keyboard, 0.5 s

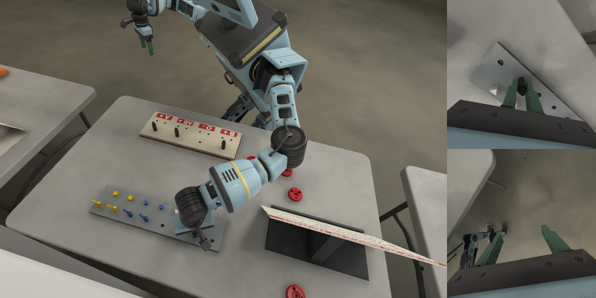R -369 606 1128, 0 100 0, -61 0 79, 80. L -53 735 226, 0 100 -2, -97 0 -25, 17. Base. Camera 788, 4 79 62, 100 -6 0

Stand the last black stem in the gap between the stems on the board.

L> r21 w3 x17
